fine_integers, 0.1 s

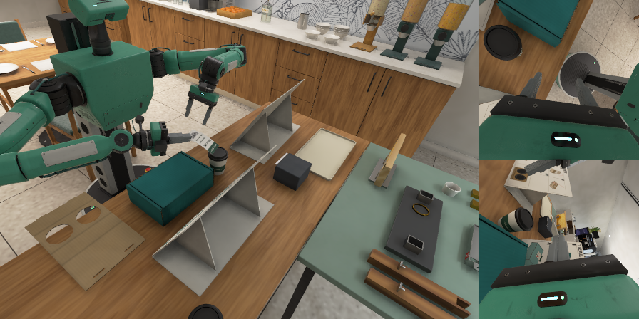R 579 -84 1004, 53 83 -13, 16 5 99, 0. L 478 79 971, -11 -38 -92, -95 -23 20, 70. Base. Camera 1104 -628 1529, -38 67 -63, 83 55 8
57912,-8372,100378,7213,20353,18458,0,47796,7860,97053,21956,-16697,2095,6990,0,0,0

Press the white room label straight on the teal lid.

57817,-8348,100448,7200,20345,18460,0,47705,7879,97093,21953,-16699,2106,6990,-506,2135,-1119
